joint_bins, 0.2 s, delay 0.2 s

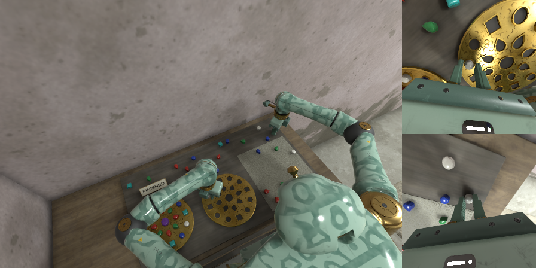R joints 96 47 -83 77 118 -107 34, 613 -325 32, 0 1 -100, 50 -86 -1, 18. L joints 94 36 -84 118 120 -115 76, 451 119 42, 0 0 -100, -70 -71 0, 27. Torso joints 190. Base. Camera 130 231 928, 57 -19 -80, -40 -91 -6

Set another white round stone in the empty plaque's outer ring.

133 126 124 146 133 125 150 0 132 129 128 116 130 129 133 69 128 128 128 128
